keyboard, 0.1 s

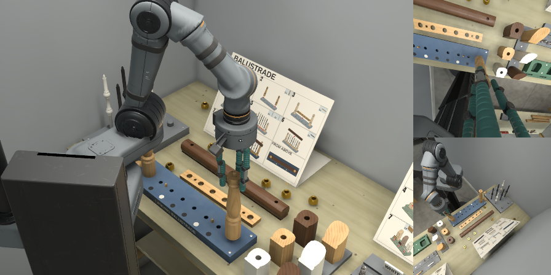R 61 970 1037, 0 100 -1, 99 0 15, 46. Base. Camera 2083, -1 63 78, 100 1 0

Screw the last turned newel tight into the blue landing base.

> w1 q10
